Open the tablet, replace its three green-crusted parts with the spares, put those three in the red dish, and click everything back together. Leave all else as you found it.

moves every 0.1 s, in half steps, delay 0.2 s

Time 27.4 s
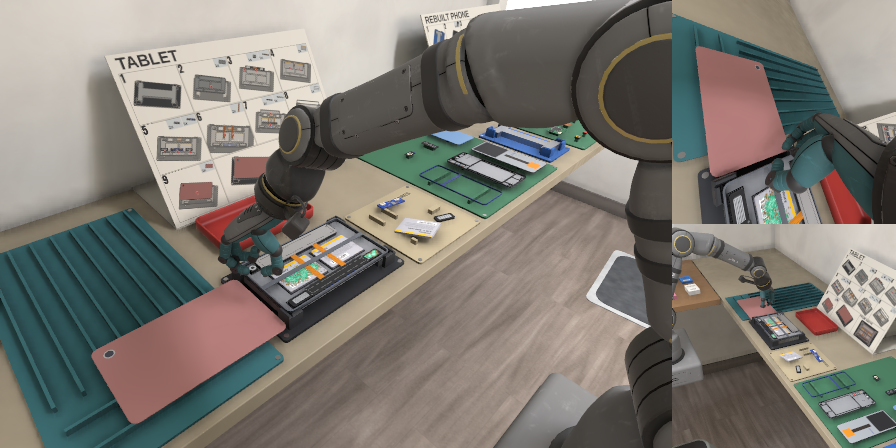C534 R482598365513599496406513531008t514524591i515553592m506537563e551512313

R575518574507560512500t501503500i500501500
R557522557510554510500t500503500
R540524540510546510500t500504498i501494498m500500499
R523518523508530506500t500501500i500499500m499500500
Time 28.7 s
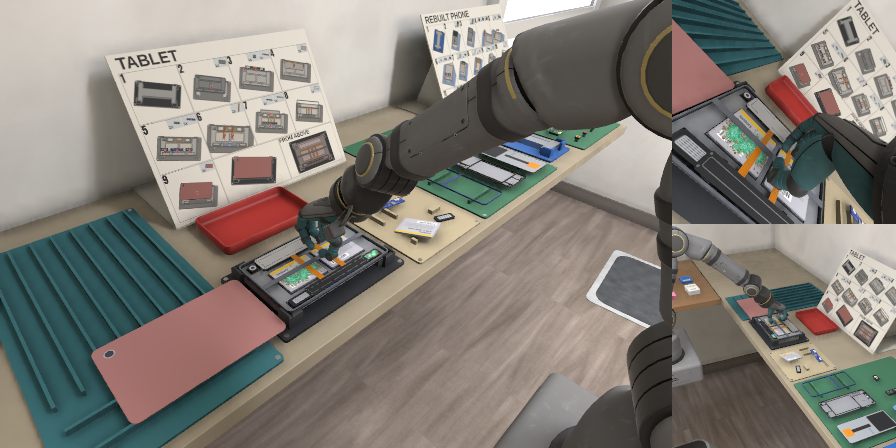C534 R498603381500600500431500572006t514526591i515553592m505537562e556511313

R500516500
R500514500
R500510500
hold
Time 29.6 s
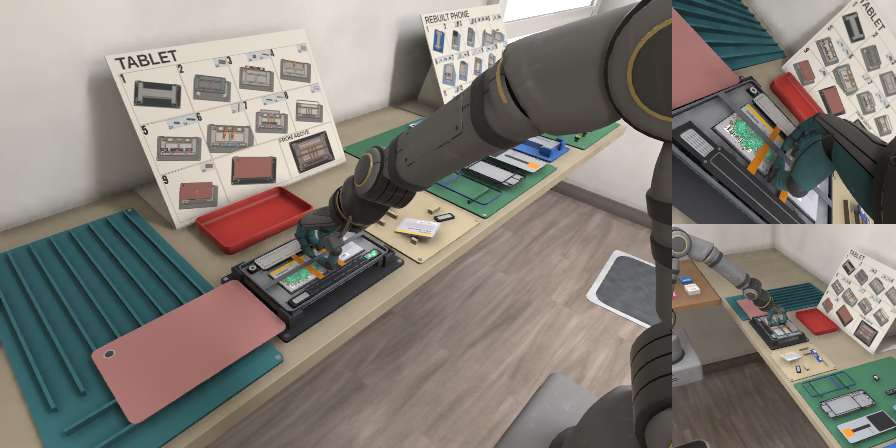C534 R498607381500600500431500572006t514526590i515553592m505537562e555511315

Ri501495500
Rt500502500i501494500
Rt500497500
Rt501501498i501496497
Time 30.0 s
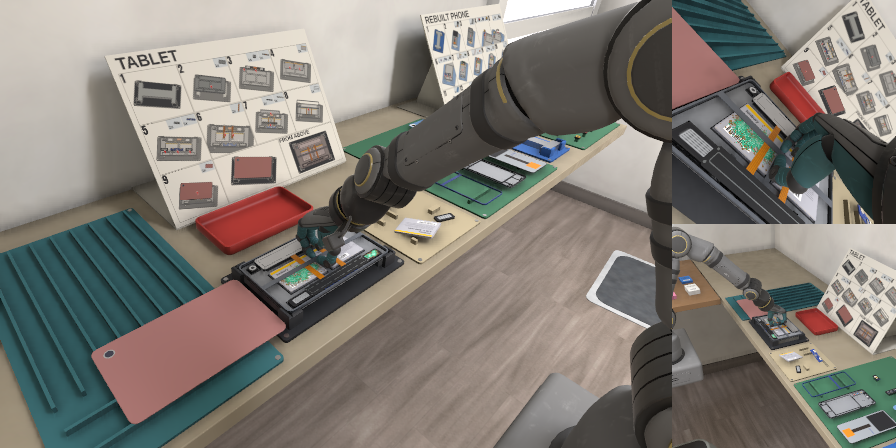C534 R498607381500600500431500572000t514531591i515548593m505537562e555511315

Rt501509494i502490492m500500498
Rt502516491i503485488m500500497
Rt502515491i503485489
Rt502513493i502488493m500500497
Rt502510495i502490495
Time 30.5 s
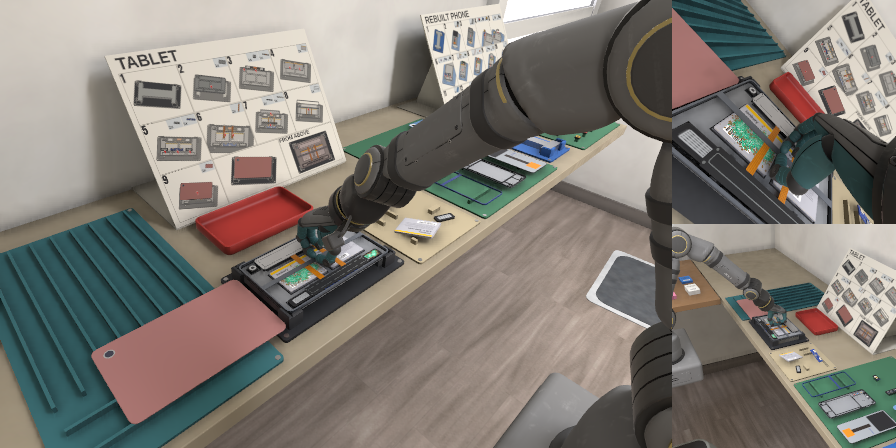C534 R498607381500600500431500572000t515532589i516546590m505537560e555511315

Rt501507497i501493497m500500497
Rt501504498i501496498
Rt501501499i501498499m500500499
hold
Rm500500502
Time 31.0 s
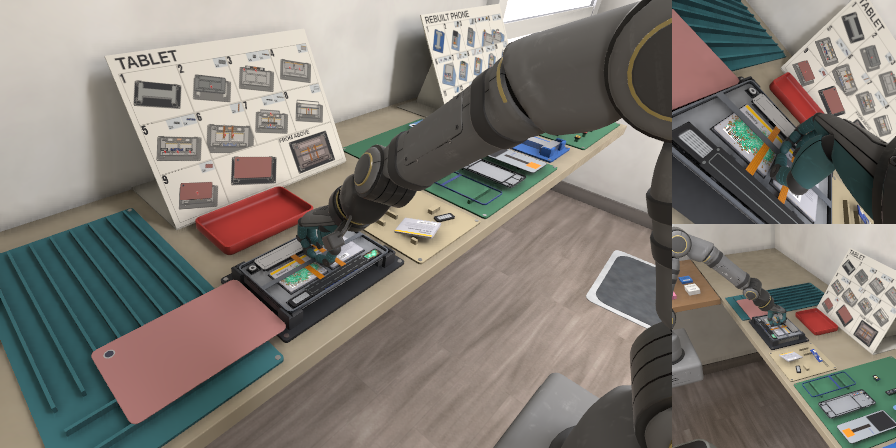C534 R498606381500600500431500572000t515532589i516546591m506537557e555511315

R500498498
R500494498
R500490498
R500486498
R500484500
R500480500
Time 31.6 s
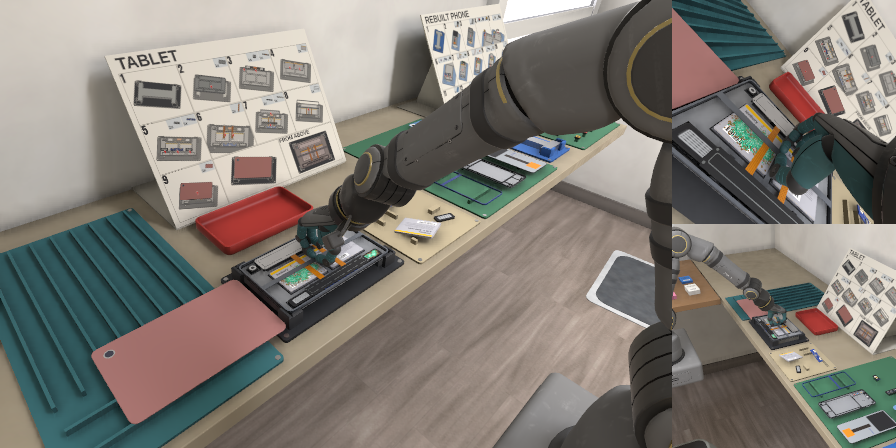C534 R498606381500600500431500572000t515532590i516546591m506537558e555511314

R500486500t501502499i500498500
R500486502
R500484502
R500482502
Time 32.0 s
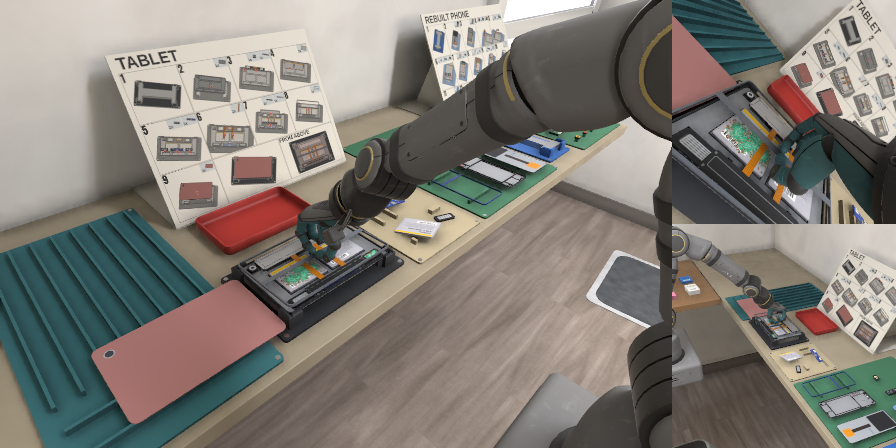C534 R498604381500600500431500572000t515531589i516546591m506537558e556510313

R502486502m500500499
hold
R500496500
hold
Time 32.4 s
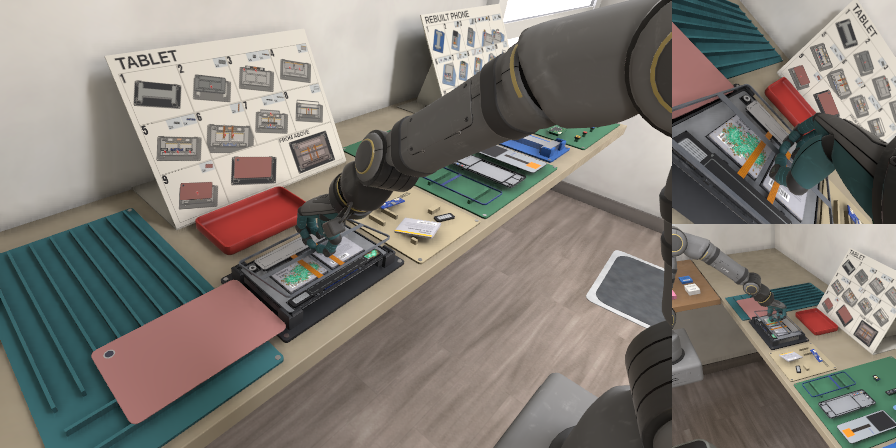C534 R498601381500600500431500572000t515531589i516546592m506537558e556510312

hold
hold
R488496489
R473492475
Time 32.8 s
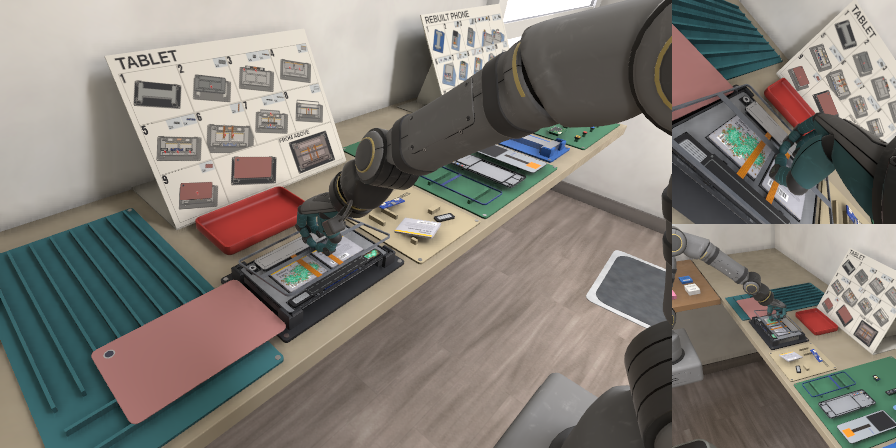C534 R498601380500600500431500572000t515531589i516546592m506537558e556510312

R456490456
R443490443
R429494429
R420496420e461512446
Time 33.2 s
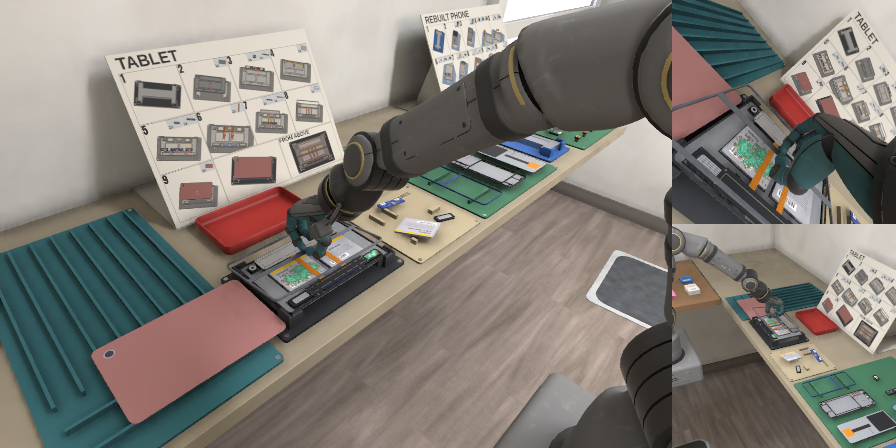C534 R492600374500600500431500572000t515531589i516546592m506537558e555510308

R412500412e455518438
R408502409e451524436
R410508410e451528438
R414514412e451532440
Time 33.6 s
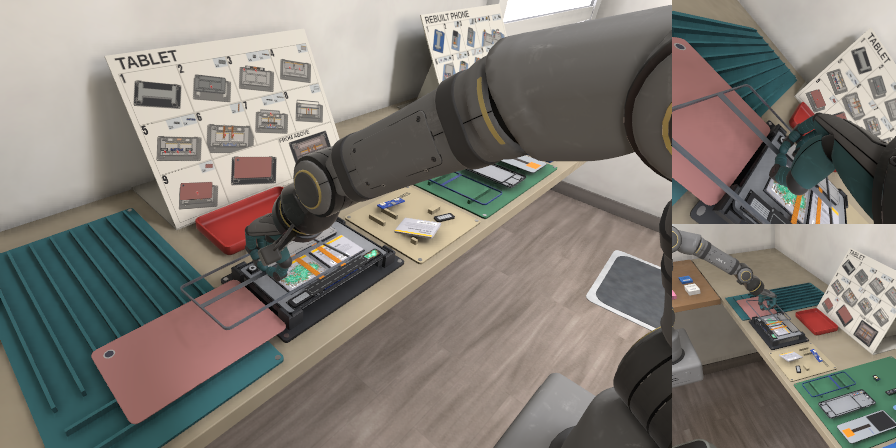C534 R479599362500600500431500572000t515531589i516546592m506537558e550511301

R426520422e454534448
R437526435e460534458
R454530454m500500501e467530472
R469534470e473524483
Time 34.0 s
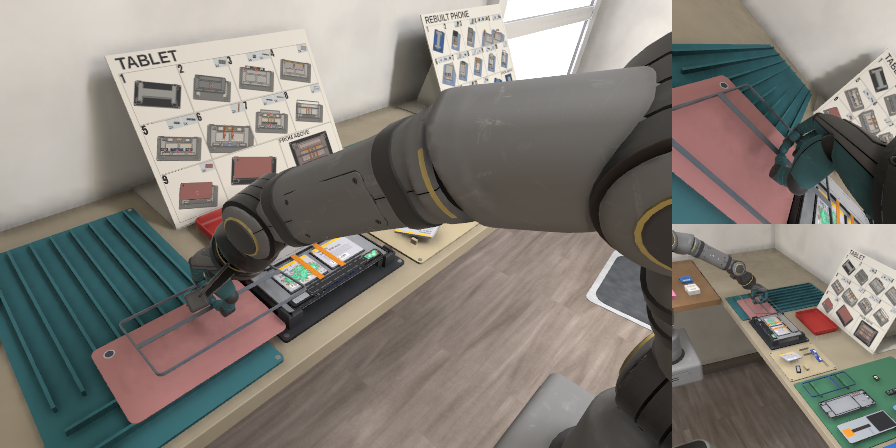C534 R464602347500600500431500572000t515531589i516546592m506537558e540518289

R485530485t501503498e480516493
R494526494e486512497
R500520500m500500499e492506502
R502516502e494506502
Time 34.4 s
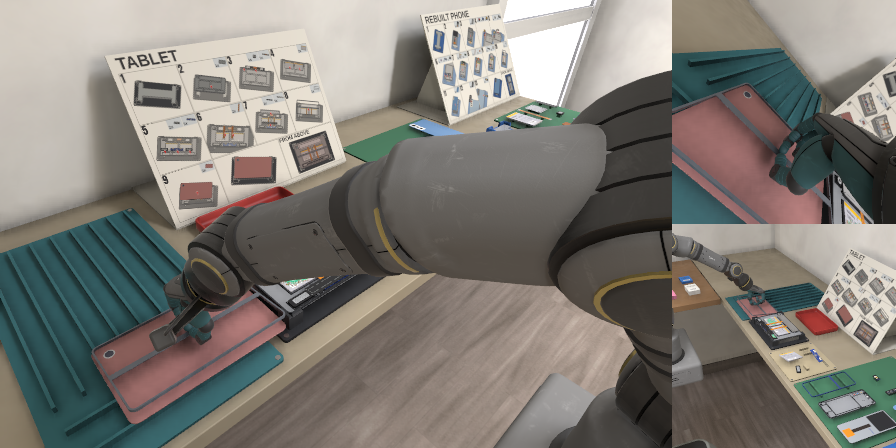C534 R460608343500600500431500572000t515531589i516546592m506537558e536521287

R502514502e494504502
R500512502e494504502
Re496504502
hold
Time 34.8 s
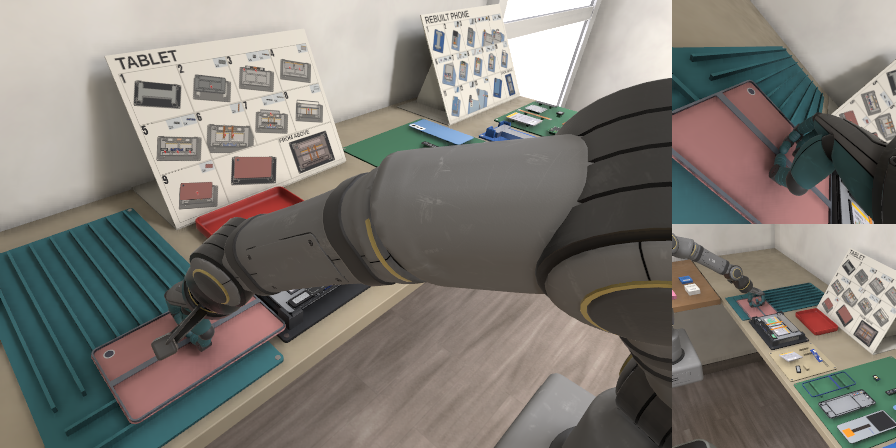C534 R460609343500600500431500572000t515531589i516545591m506537558e535522287

R502510500m500500501
Ri499500501
hold
Rm500500501
Rt501502500i500499501
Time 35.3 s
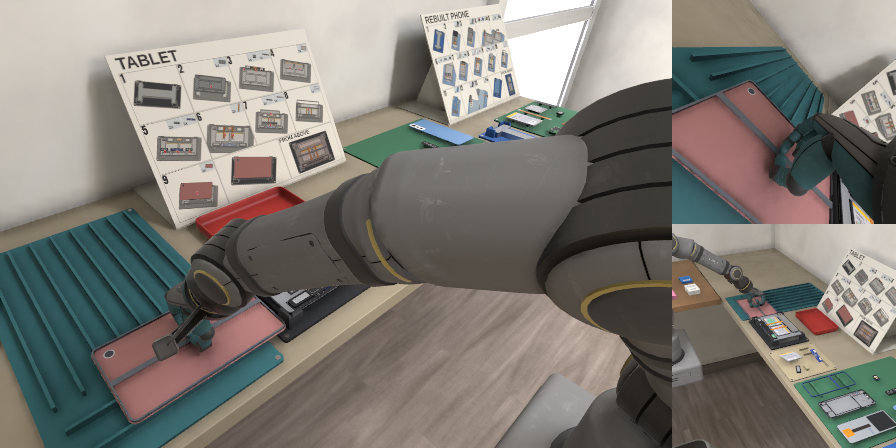C534 R460609343499600500431499572000t515531589i516546590m506537558e535522287

Rt501500500i500499500m500500499
Rt500499500i500501500m500500499
Rt500498500i500502500
Rt500497501i500503501
Rt500496501i500504501
Rt500491503i499510503m500500502
Rt499490504i498512503m500500503
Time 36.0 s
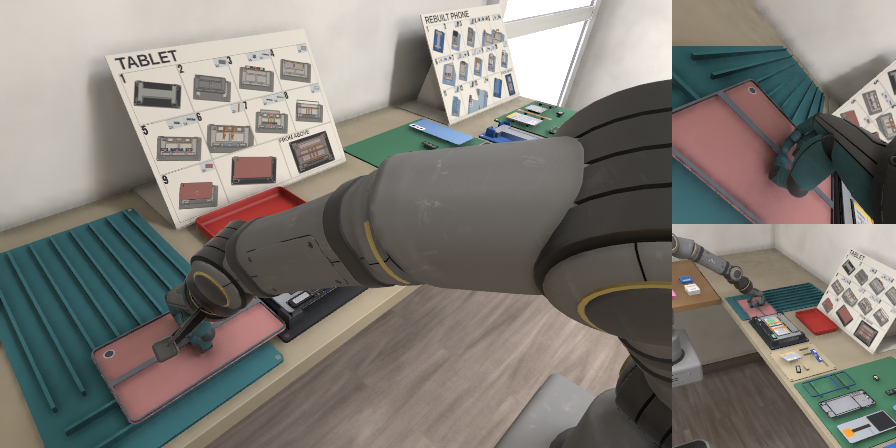C534 R460610343500600500431500572000t515529588i516546589m506537558e535522287

Rt499490503i497513503m500500503
Rt499491503i497511503m500500503
Rt500492502
R502508502t500498501i500501501
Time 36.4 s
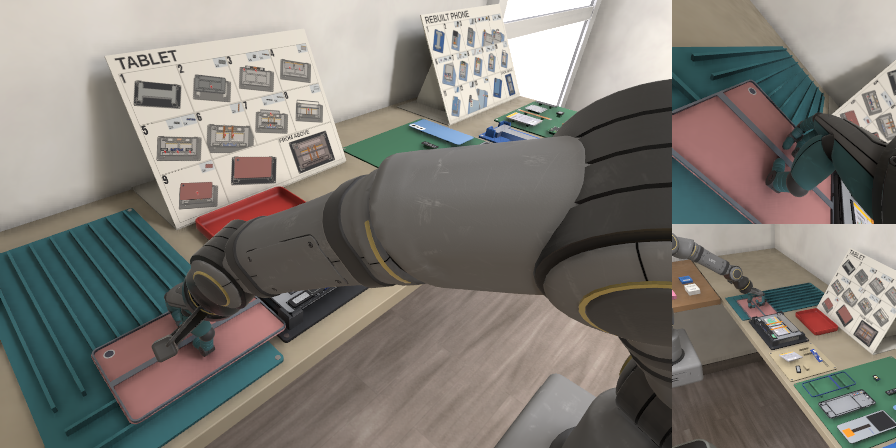C534 R460610343500600500431500572010t514524589i515555590m506537560e535522287

Rt501508498i501491498m500500498
Rt502516495i503485494
Rt502518493i503483492m500500497
Rt502513496i502490496m500500497
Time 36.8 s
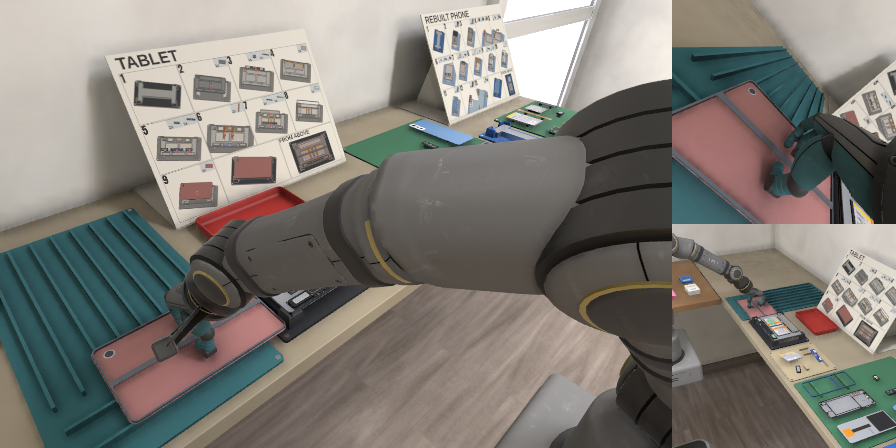C534 R460610343500600500431500572013t514521589i514557590m506537562e535522287

Rt501506500i500495500
Rt501502501i500499501m500500497
R502500504t500497502i499502502
R502492504t500493503i499506503m500500497
